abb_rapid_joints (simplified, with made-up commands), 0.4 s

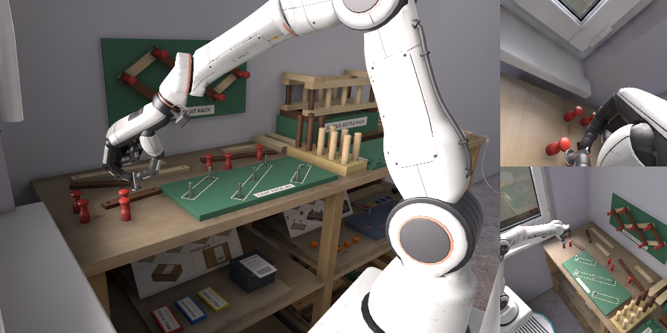R joints -2 17 100 26 39 -86, 702 97 101, 17 -13 -98, 67 75 1, 0, tips 24 52 154, 26 78 157, 9 64 92, -14 59 82, -31 59 74. Torso joints 371. Base. Camera -38 579 444, 59 -74 -34, -77 -63 3
MoveAbsJ [-1.9,16.9,99.7,26.2,38.8,-85.7], v10, fine, tool0;
g_MoveTo 0.0;
Set_thumb [24.4,51.9,154.5];
Set_index [26.5,78.4,157.0];
Set_middle [9.3,63.6,91.6];
Set_ring [-14.3,59.2,81.8];
Set_little [-30.7,58.6,73.9];
Set_torso [370.7];
Set_base [0.0,0.0,0.0];

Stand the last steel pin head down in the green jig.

MoveAbsJ [6.4,12.1,106.0,25.5,35.3,-81.4], v300, fine, tool0;
g_MoveTo 0.3;
Set_thumb [24.3,55.1,153.4];
Set_index [27.0,74.7,155.4];
Set_middle [9.4,63.7,91.6];
Set_ring [-14.6,59.6,81.7];
Set_little [-30.1,58.6,73.6];
